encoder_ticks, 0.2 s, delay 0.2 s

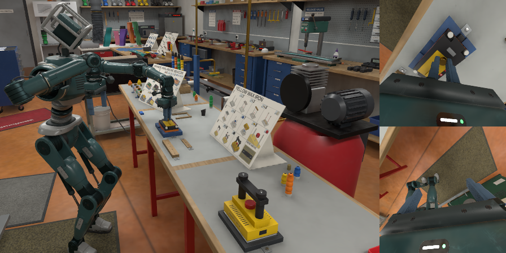R joints 109 75 -86 118 -74 108 -134, 358 -333 232, 0 0 -100, 0 -100 0, 110. L joints 89 6 -95 53 -86 86 -163, 573 33 69, -3 -2 -100, 49 87 -3, 16. Torso joints 393. Base. Camera 984 -1500 622, -17 92 -36, 98 18 -1
3291,2898,1074,3386,1204,3273,520,110,3059,2116,967,2652,1070,3022,198,16,393,0,0,2048

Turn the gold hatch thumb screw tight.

3291,2898,1074,3386,1204,3273,520,110,3059,2116,967,2651,1070,3022,198,31,393,0,0,2048
